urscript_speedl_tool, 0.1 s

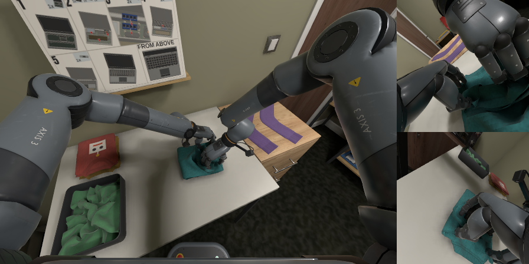R 72 598 334, 4 100 2, -96 5 -26, 33, tips 17 22 124, 26 71 125, 6 71 125, -15 71 121. L 38 603 444, 9 100 3, -94 9 -32, 37, tips 17 -18 123, 26 -72 125, 6 -71 125, -15 -71 121. Base. Head 0 49. Camera 639, 0 75 66, 100 0 0

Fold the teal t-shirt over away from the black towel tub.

speedl(in_tool([-0.001, -0.023, 0.004, 0.07, -0.03, 0.00]), a=5) # right
rq_move(168) # right
set_thumb([0.000, 0.000, 0.000]) # right
set_index([0.000, 0.000, 0.000]) # right
set_middle([0.000, 0.000, 0.000]) # right
set_ring([0.000, 0.000, 0.000]) # right
speedl(in_tool([0.002, -0.024, 0.006, 0.08, 0.00, 0.00]), a=5) # left
rq_move(157) # left
set_thumb([-0.004, -0.010, 0.000]) # left
set_index([0.000, 0.000, 0.000]) # left
set_middle([0.000, 0.000, 0.000]) # left
set_ring([0.000, 0.000, 0.000]) # left
set_base([0.000, 0.000, 0.00])
set_head([0.00, 0.00])
